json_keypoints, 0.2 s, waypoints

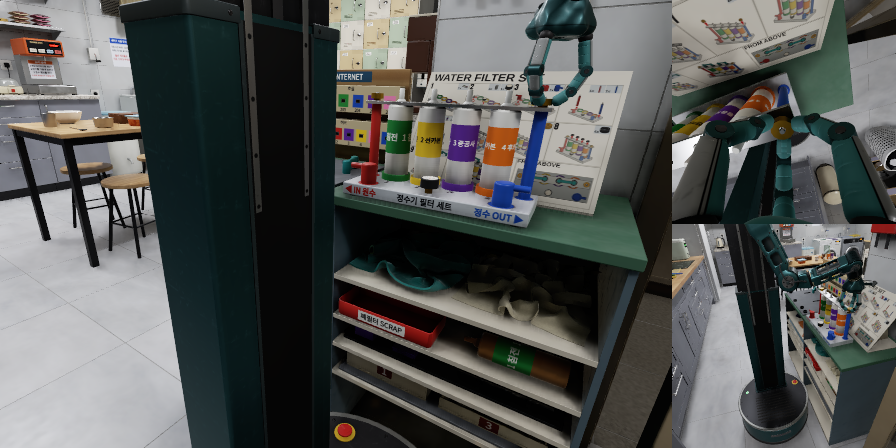R 157 430 974, 0 0 -100, 66 -75 -1, 22, tips 0 -22 152, 16 9 151, -15 9 151. Base. Camera 241 -335 983, -53 78 -35, 82 57 2
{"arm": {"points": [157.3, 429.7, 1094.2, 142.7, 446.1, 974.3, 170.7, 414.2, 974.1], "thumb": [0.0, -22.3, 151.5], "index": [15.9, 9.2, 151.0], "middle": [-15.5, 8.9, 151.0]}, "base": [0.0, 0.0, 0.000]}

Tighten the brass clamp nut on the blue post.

{"arm": {"points": [155.4, 431.6, 1094.7, 140.6, 448.6, 974.8, 169.2, 415.3, 974.6], "thumb": [0.0, -23.7, 151.0], "index": [16.9, 10.2, 150.4], "middle": [-16.3, 9.3, 150.4]}}
